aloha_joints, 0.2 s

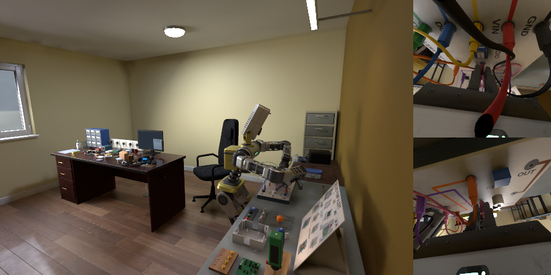R joints 83 29 -95 99 125 -97 -109, 287 -84 57, -69 2 -72, -2 -100 -2, 11. L joints 87 47 -99 131 96 -47 -28, 280 19 58, -14 -60 -79, 96 -27 3, 11. Torso joints 322. Base. Camera 503 -1554 671, -46 87 -17, 89 46 -2
[1.522, 0.819, -1.734, 2.292, 1.682, -0.825, -0.490, 0.10, 1.456, 0.514, -1.650, 1.731, 2.180, -1.696, -1.900, 0.10, 0.322, 0.000, 0.000, 0.000]

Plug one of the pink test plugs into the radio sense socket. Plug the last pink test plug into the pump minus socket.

[1.507, 0.809, -1.749, 2.282, 1.658, -0.822, -0.487, 0.00, 1.442, 0.512, -1.659, 1.728, 2.157, -1.683, -1.907, 0.00, 0.321, 0.000, 0.000, 0.000]
